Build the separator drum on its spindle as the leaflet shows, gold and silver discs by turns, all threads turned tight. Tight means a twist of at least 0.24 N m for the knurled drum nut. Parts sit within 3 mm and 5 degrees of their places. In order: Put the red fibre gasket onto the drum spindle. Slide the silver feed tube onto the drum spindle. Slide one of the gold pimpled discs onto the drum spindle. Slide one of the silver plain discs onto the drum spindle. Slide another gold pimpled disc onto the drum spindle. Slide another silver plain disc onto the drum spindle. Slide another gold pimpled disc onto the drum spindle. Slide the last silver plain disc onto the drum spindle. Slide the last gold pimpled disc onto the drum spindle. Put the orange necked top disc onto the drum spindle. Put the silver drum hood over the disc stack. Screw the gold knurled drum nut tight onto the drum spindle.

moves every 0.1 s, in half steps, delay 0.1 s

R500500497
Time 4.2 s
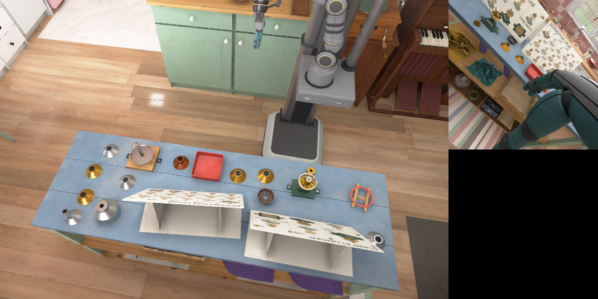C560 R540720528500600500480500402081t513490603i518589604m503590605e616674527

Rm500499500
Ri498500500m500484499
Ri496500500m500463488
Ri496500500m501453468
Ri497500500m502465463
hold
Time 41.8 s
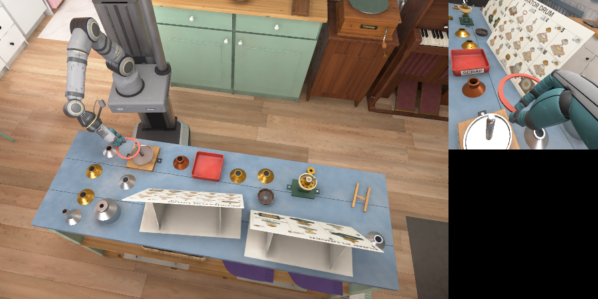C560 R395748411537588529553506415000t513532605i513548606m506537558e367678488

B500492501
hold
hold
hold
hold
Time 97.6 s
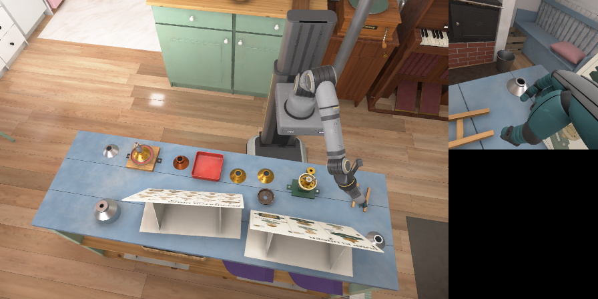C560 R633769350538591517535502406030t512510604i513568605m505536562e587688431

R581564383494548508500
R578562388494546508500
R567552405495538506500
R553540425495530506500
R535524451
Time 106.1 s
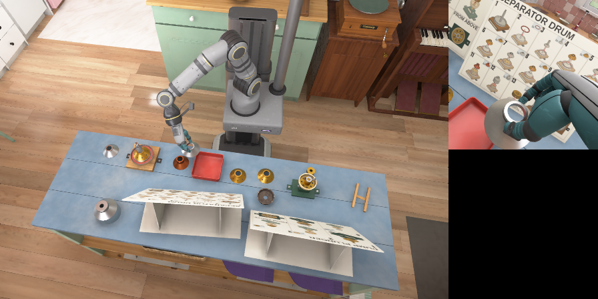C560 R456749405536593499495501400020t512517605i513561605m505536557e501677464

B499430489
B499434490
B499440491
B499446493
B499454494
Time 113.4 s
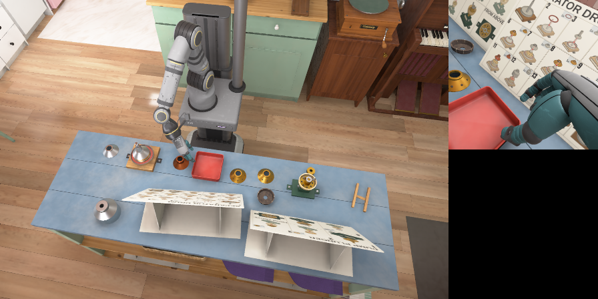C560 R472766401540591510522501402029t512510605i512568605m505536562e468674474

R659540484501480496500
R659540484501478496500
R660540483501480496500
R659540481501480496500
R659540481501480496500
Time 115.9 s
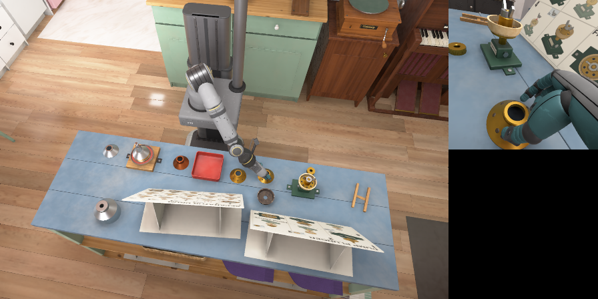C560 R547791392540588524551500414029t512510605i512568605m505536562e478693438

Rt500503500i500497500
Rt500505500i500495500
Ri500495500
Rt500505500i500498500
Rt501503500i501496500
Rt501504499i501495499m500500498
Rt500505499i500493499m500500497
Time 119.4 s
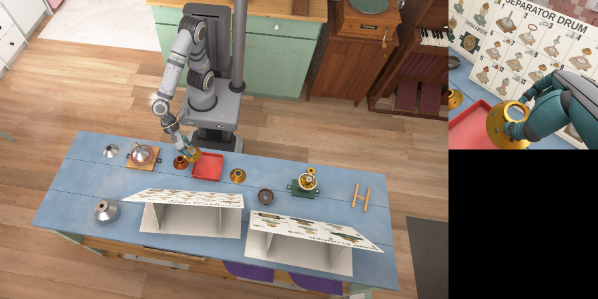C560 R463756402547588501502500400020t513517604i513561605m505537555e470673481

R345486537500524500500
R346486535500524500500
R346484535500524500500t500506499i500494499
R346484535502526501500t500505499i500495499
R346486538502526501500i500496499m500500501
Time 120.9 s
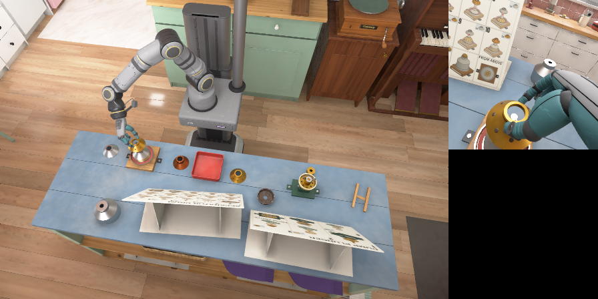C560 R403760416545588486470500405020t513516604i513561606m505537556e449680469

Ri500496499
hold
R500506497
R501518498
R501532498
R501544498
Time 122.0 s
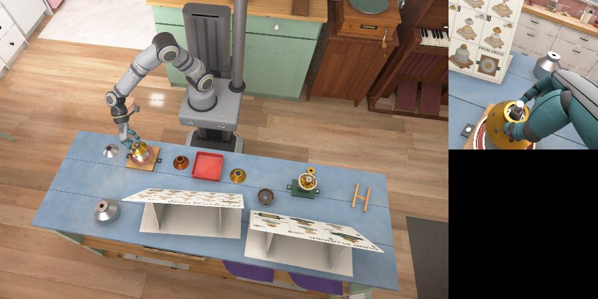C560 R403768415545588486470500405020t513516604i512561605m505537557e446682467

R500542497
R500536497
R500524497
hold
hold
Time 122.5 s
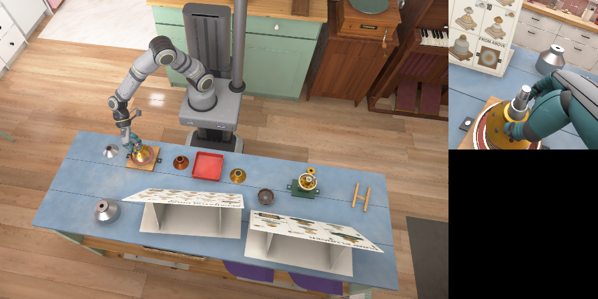C560 R404775416545588486470500405020t513516604i512561605m505537557e443684465

hold
hold
Rt500502500i501498500
Rt500501500i500500501
Rt500499500i500501500
Rt500498500i500501500
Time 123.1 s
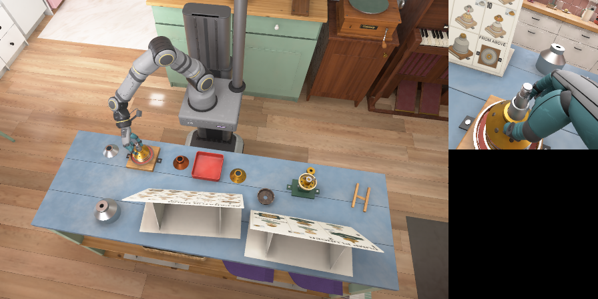C560 R404775416545588486470500405022t513516604i512562606m505537557e443684464

Rt500497500i500502499
Rt500497500i500503500
Rt500497500i500505500m500500501
Rm500500503
Ri500502500m500499504
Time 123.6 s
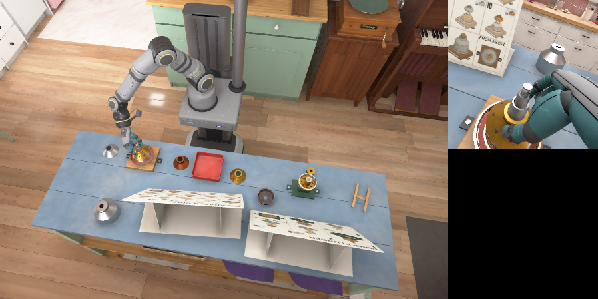C560 R404775416545588486470500405027t512512604i512566606m505537557e443684464

Rm500500504
hold
hold
R492498501m500500501
R475492506
R450482514t500498500i500501500
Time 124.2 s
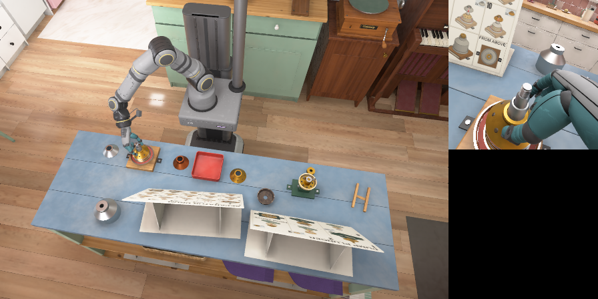C560 R403775416545588486470500405028t512511604i512567605m505537562e442684465

R424474524
R404480533502508501500t500499500
R392498544502522501500
R390518550502536501500
R391536556500544500500
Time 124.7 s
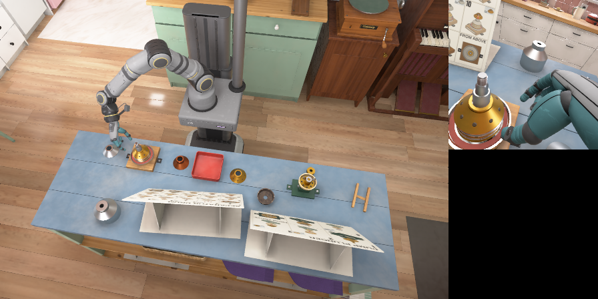C560 R387772422544588483463501407030t512510604i512568605m505537562e436688465

R392544557500548500500
R395548557500548500500
R406544550500542503500
R423536541500534503500
R446526529500524503500
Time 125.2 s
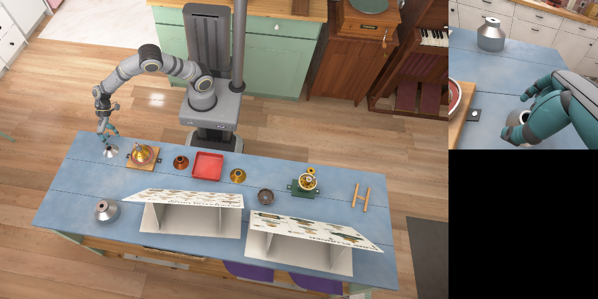C560 R368780432537588471439500421030t512510604i512568605m505537562e427695467

hold
hold
hold
R498504499500502500500
hold
hold
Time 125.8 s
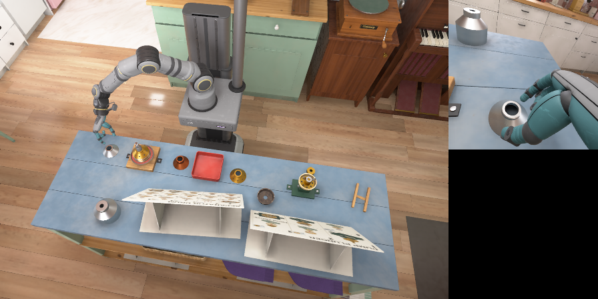C560 R364781434535588469434500425030t512510604i512568605m505537562e426696467

R495516483
R489530468
R487544459
R487552459
R489550468
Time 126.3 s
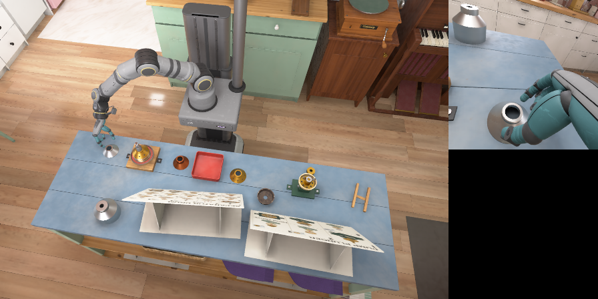C560 R363785430535588469434500425030t512510604i512568605m505537562e424699466

R492546481
R498534490
hold
hold
Rt500503500i500497500
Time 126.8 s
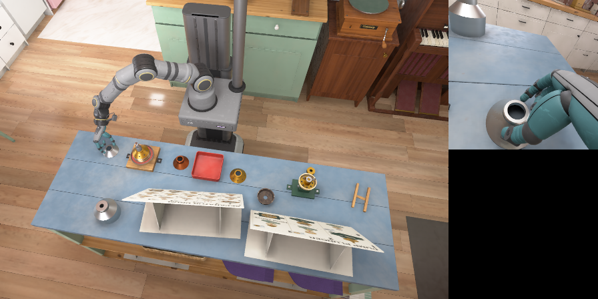C560 R362792427535588469434500425030t512510604i512568605m505537562e421704464

Rt500505500i500495500
Rt500505500
Rt500505500i500494500
Rt500502500i500496500
Rt500503499i501496499m500500498
Rt500505499i501494499m500500497
hold
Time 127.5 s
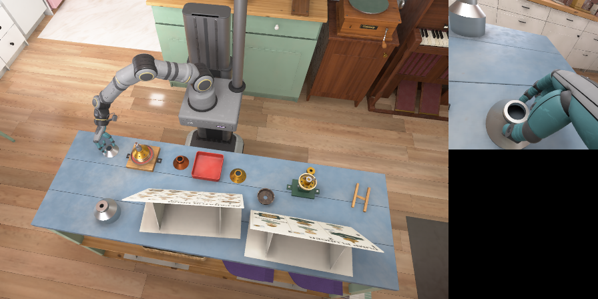C560 R362792427535588469434500425023t513515604i513563605m505537561e421704464

Rt500504500m500500497
Rt500504500
Rt500505500m500500498
Rt500506499i500494499m500500498
Ri501493499m500500498
R500502497t500507499m500500498
R500490497
R505476497i500493499m500500499
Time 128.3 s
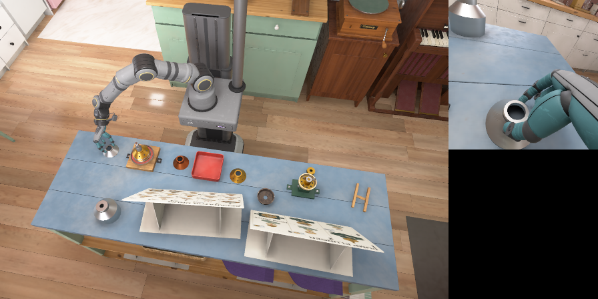C560 R362792427535588469434500425021t513516604i513562605m505537555e421704464

R519454492500494500500
R538434487500488500500t500504500i500496500
R559414481500480500500t500503500i500497500m500500501
R573398477501476498500
R583388474501472498500m500500502
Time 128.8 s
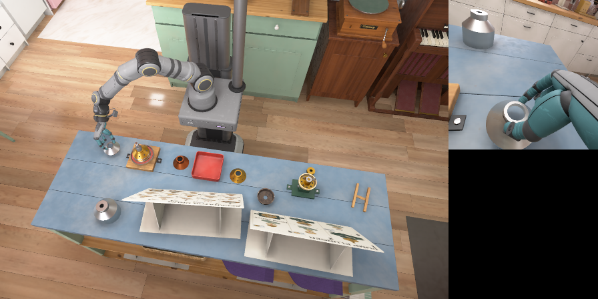C560 R369779425537588471439500421020t513516604i513561605m505537556e428695465

R587384472501472498500t500506499i500494499m500500501
R589384472501472498500i501494499
R591384473501472498500t501507499i501493499m500500499
R589388472501472498500t501508499i501492499
R589398472501472498500m500500498
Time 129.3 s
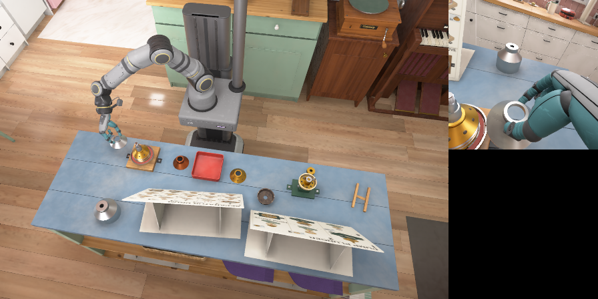C560 R385758421541589479454500411020t513517604i513561605m505537556e443683468

R591430470500472500500
R591470473498474499500
R580516477498478499500
R563548482500484497500
R540564486t500506499i501494499
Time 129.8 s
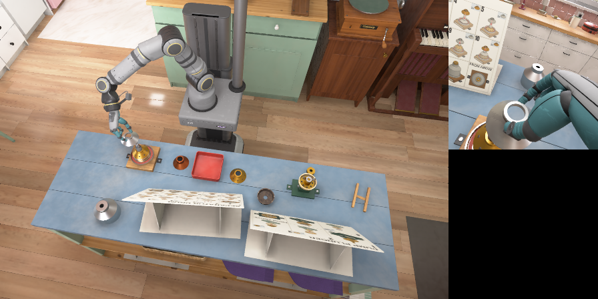C560 R400751417544588484467500406019t513517604i513561606m505537554e451678471

R520564491t500504499i500495499m500500501
R509548495
R503530497m500500502
Ri501496499
hold
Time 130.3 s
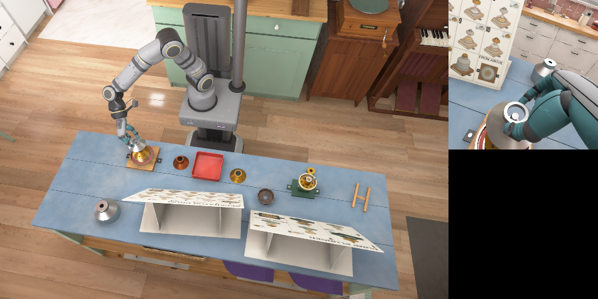C560 R404760416545588486470500405020t512516604i512561605m505537556e449679470

hold
R498502499
hold
hold
R498502499
R498502499
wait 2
R497516497
R498530496
R498542496
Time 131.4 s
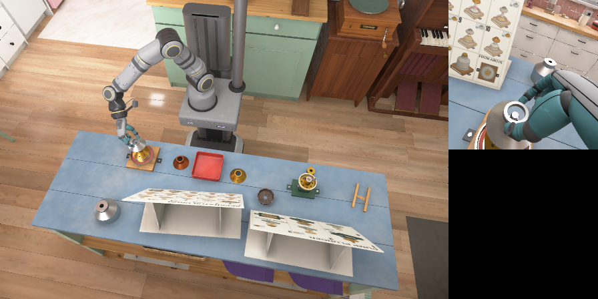C560 R404761416545588486470500405020t512516604i513561605m505537557e449680469

R498548496
R497546497
R498542499
R498540499
R500538497
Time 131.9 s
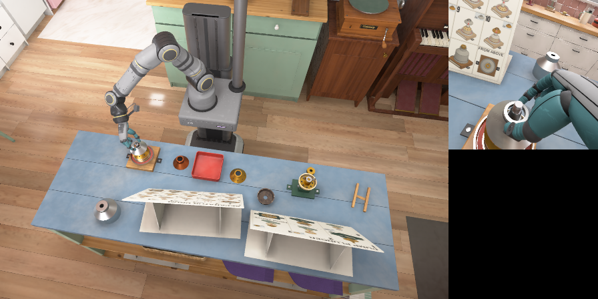C560 R403768416545588486470500405020t512516604i513561605m505537557e445682467

R500534497502500501500
R498530499
R498522499
hold
hold
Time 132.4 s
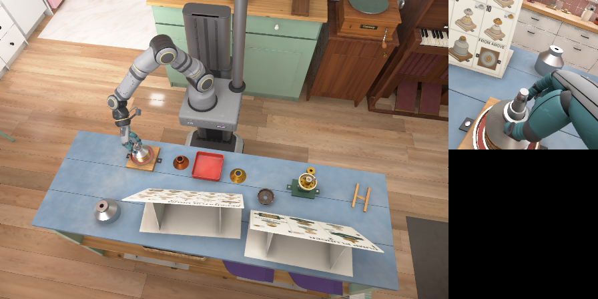C560 R403774416545588486470501405020t512516604i513561605m505537557e443684465

hold
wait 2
Rt501504500i500497500
Rt500501500i500499500
Rt500499500i500501500
Rt500499500i500501500
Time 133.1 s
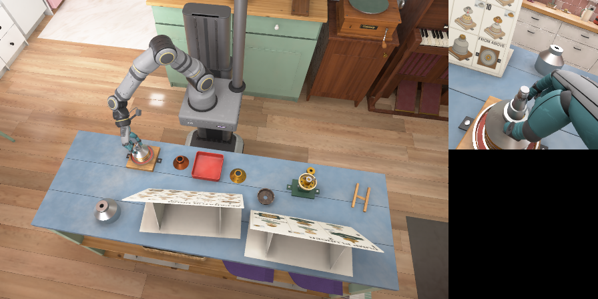C560 R403774416545588486470501405020t513516604i513561605m505537557e443684465

Rt500498500i500502500
Rt500497500i500503500
Rt500496500i500504500
hold
Ri500502500m500500503
Rm500500504
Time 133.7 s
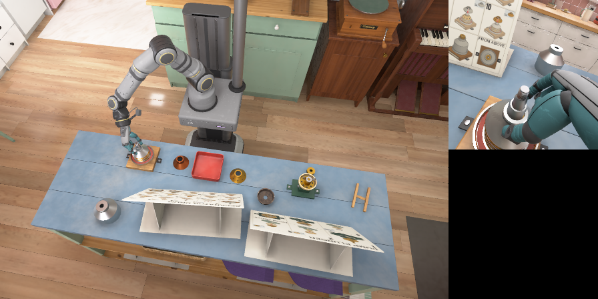C560 R403774416545588486470501405028t513512604i513566605m505537557e443684465

Ri500501500m500500504
Rm500500503
R498498499
R496482499
R493460499
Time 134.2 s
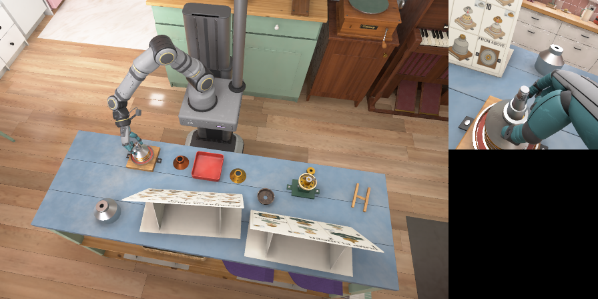C560 R403773416545588487470501405028t513511604i513567605m505537562e443683466

R490432500
R493416499t500499500i500501500
R512424492500494500500
R539444483500490500500i500501500
R578472467500482500500
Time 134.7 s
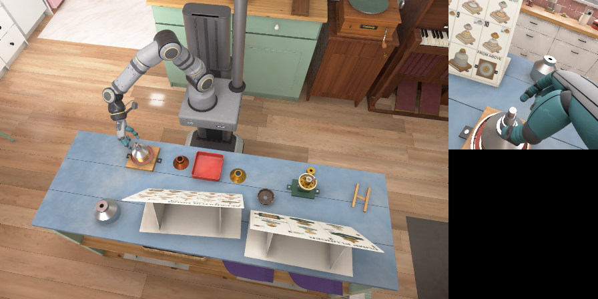C560 R403761416545588487471501404029t513510604i513568605m505537562e448680468

R609494457500478500500
R631510452500474500500
R641518452500472500500
R645526457501470498500
R647530461500470497500
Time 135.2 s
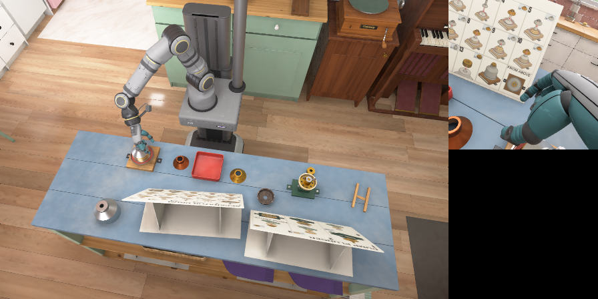C560 R426761408546589494487500401030t513510604i513568605m505537562e457676472

R647534467500470497500
R648538473500472500500
R647540477500472500500
R648540478500472500500
R648540478500470500500
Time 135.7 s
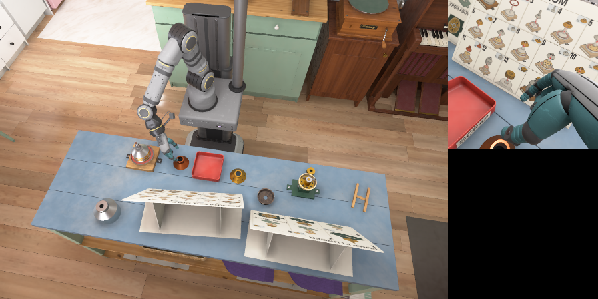C560 R454767403547588503505500400030t513510604i513568605m505537562e463675472

R648540478500470500500
R648540478500470500500
R648542478500472500500
R648542478498472499500
R647542480498472499500
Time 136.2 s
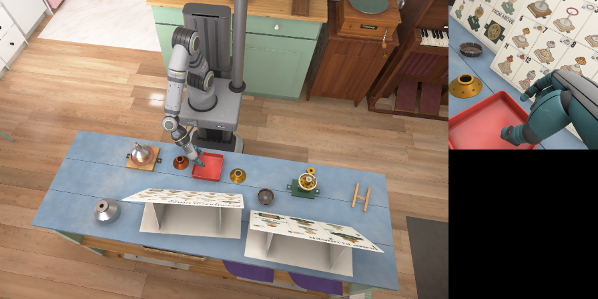C560 R482774400545589511524500403030t513510604i513568605m505537562e465676467

R646540481500472497500
R640538482501474498500
R619532483500478500500
R594526486500482500500
R557516490
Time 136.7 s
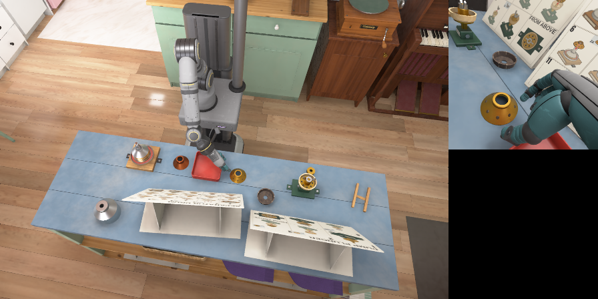C560 R506781397543588519539500408030t513510604i513568605m505537562e467680457

hold
hold
R503502497
hold
R500502497
R501504496
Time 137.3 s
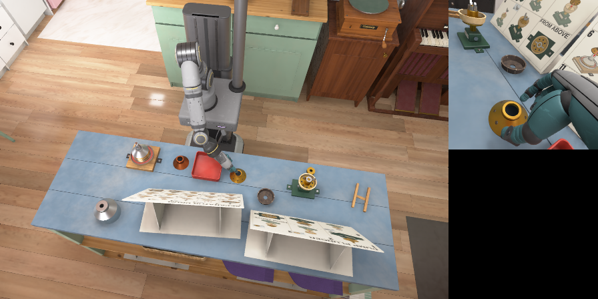C560 R510782397542588519541500409030t513510604i513568605m505537562e468681455

R510516488
R520530478
R527542470
R527548470
R520548478
R511544486
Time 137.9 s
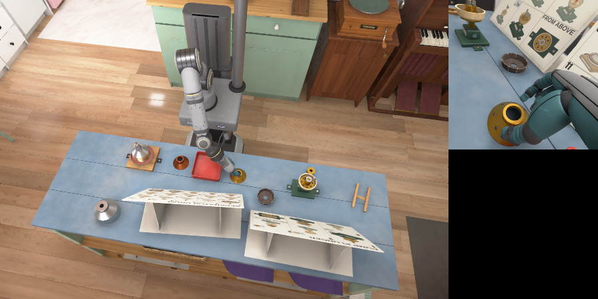C560 R513786393542588520541500409030t513510604i513568605m505537562e467684449

R505532491
hold
hold
Rt500503500i500497500
Rt500505500i500495500
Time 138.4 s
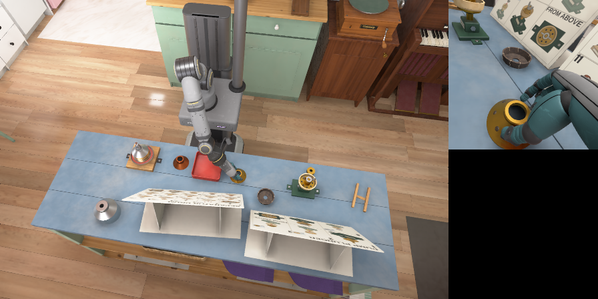C560 R515792392542588519542500409030t513510604i513568605m505537562e467688444

Rt500505500i500495500
Rt500505500i500495500
Rt500502500i500497500
Rt500503500i500496500m500500498
Rm500500497
Rt500505499i500495499
Rm500500498
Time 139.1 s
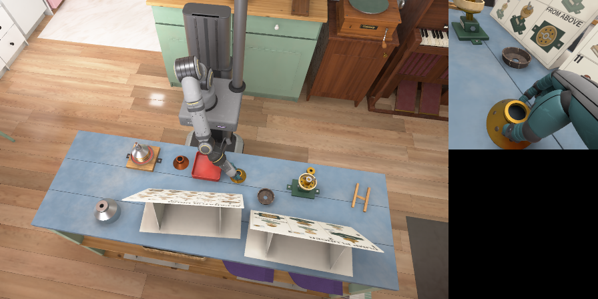C560 R515792392542588519541500409023t513514605i513563606m505537559e467688444

Rm500500498
Rt500505499i501495499
Ri501494499m500500498
Rt500506499i501493499
R497500497m500500498
R497488497
R494472498m500501498
R485446496501506498500t499506499
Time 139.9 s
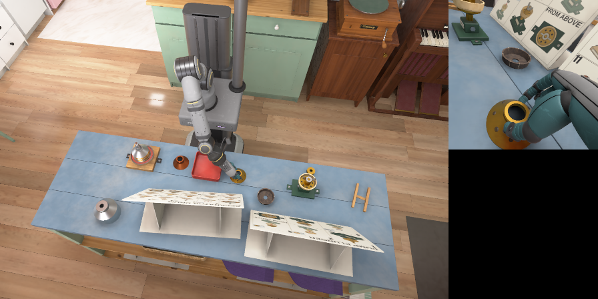C560 R515791392542588519541500409020t513516604i513561605m505537555e467687445

R474420494501510498500t500504500i500497500
R457396493501518498500t500503500m500499501
R443380495500522500500m500499502
R420382500500524500500
R401394508500526500500
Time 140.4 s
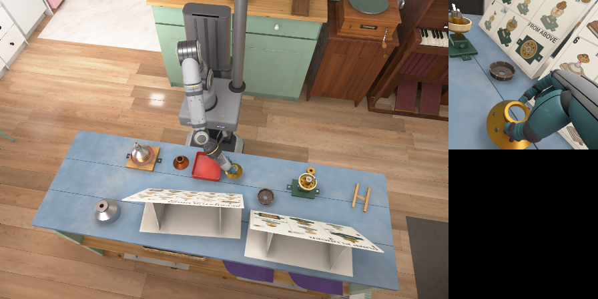C560 R509775391544588515533500406020t512516604i513561605m505537556e468680457

R378420517501526498500t501505499i501495499m500500501
R363446526501526498500t501506499
R354466531503526500500i500494499m500500499
R350478536502526501500t500507499i500493499
R349482538502526501500
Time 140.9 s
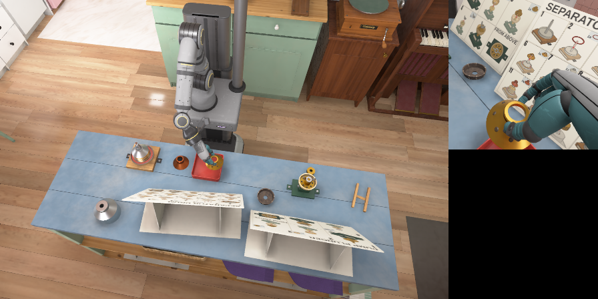C560 R483761396547588507515500401020t513517604i513561605m505537556e470674475

R349484538500524500500m500501499
R348486539501524498500t501507499
R346486538501524498500
R346486538502524501500
R347486536502524501500
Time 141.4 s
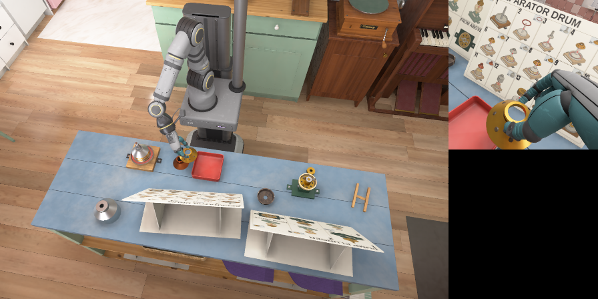C560 R458757402548588500501500400020t513517604i513561605m505538555e469673479

R349486538502524501500
R348486539500526500500
R346486538500526500500t500506499i501494499
R346486538500526500500t500504500i501496500
R349486538502524501500m500499501
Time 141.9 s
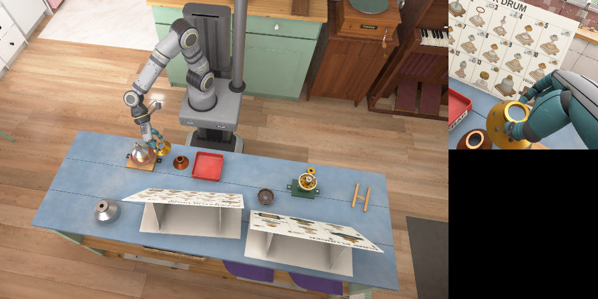C560 R430754409547588493485500401020t513517604i513561605m505538555e463674477

R355490537502524501500i500496499m500499502
R374508532502520501500i500495499
R400528525502516501500t500507499i500494499
R435546514500512500500t500508499i500493499m500500499
R464554507i501492499
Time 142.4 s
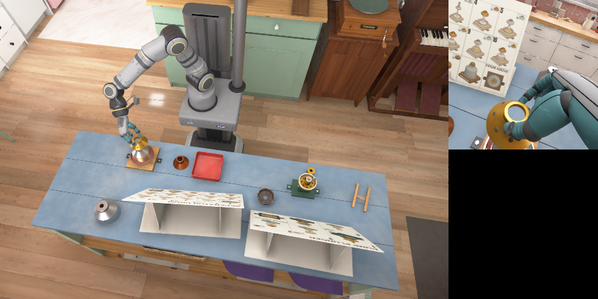C560 R405755415546588487472500404019t513517605i512561605m505537556e452678470

R483544502500504500500m500501498
R494530501t500505499i501494499
Ri500495499m500500501
hold
hold
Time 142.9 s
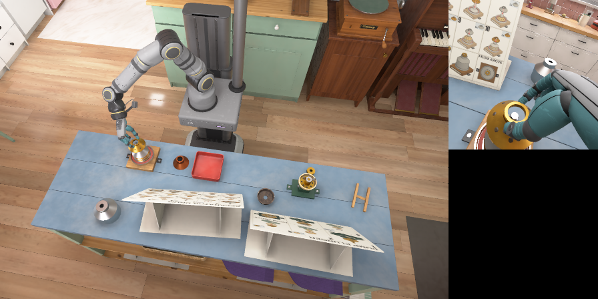C560 R403761416546588486470500405020t513517604i512561605m505537556e449680468

Ri501495499m500500501
hold
hold
R500516497
R501530498
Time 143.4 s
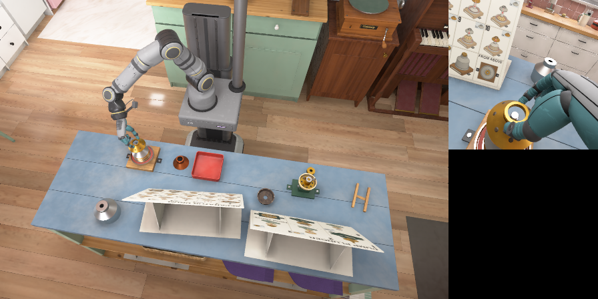C560 R403761416546588486470500405020t513517604i513561605m505537557e449680468

R501542498
R500546497
R500544497
R500540497
R498534499
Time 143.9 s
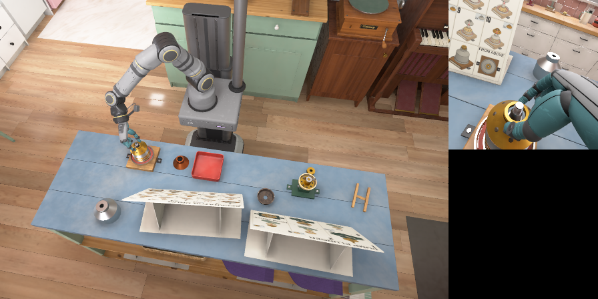C560 R404768415546588486470500405020t513517604i513561605m505537557e446682466

R500530500
R498522499
hold
R500508497
hold
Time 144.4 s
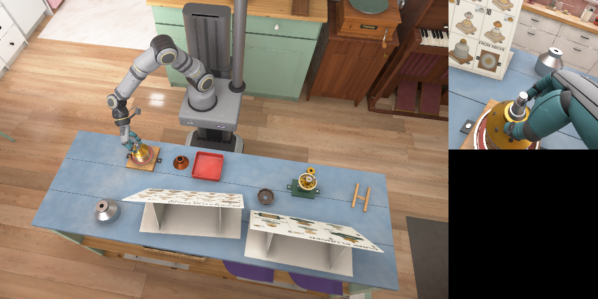C560 R404772416546588486470500405020t513517604i513561605m505537557e444683465

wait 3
Rt500503500i500498500
Rt501500500i500499500
Rt500499500i500501500
Rt500498500i500502500
Rt500498500i500502500
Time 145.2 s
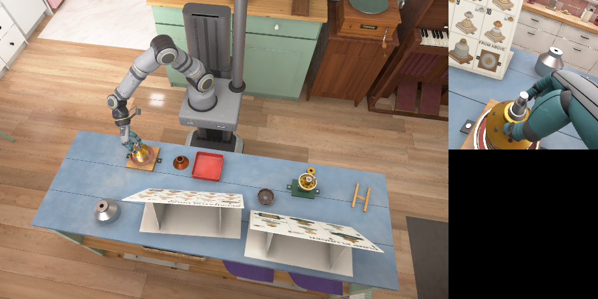C560 R404772416546588486470500405022t513515605i512562606m505537557e444683465

Rt500497500i500503500
Rt500496500i500505500m500500502
Rm500500504
Rm500500504
Rm500500503
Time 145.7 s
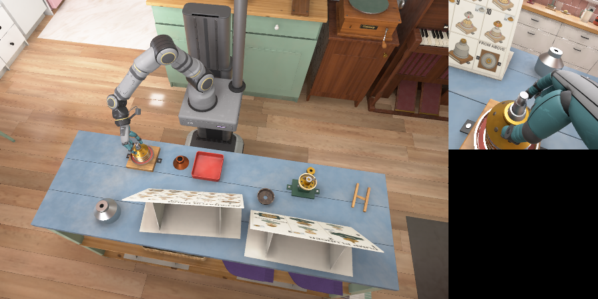C560 R404772416546588486470500405029t513511605i512568606m505537560e444683465

Rm500500502
hold
R496492499
R493476499
R489452501
R486430502
R493422502500496500500t500499500i500501500
